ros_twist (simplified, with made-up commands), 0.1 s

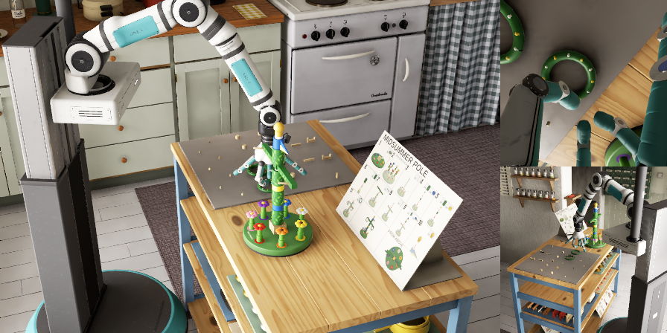R 616 18 852, 0 0 -100, 7 -100 0, 26, tips 0 -21 133, 113 -36 129, 12 17 132, -12 17 133, -112 -36 130. Base. Camera 740 -1981 2073, -8 86 -50, 100 9 -1

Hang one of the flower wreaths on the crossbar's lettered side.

twist: {linear: {x: -0.001, y: -0.001, z: -0.069}, angular: {x: 0.00, y: 0.00, z: 0.00}}
gripper: {position: 0.027}
thumb: {thumb_x: 0.000, thumb_y: 0.000, thumb_z: 0.000}
index: {index_x: 0.000, index_y: 0.000, index_z: 0.000}
middle: {middle_x: 0.000, middle_y: 0.000, middle_z: 0.000}
ring: {ring_x: 0.000, ring_y: 0.000, ring_z: 0.000}
little: {little_x: 0.000, little_y: 0.000, little_z: 0.000}
cmd_vel: {linear: {x: 0.000, y: 0.000}, angular: {z: 0.00}}
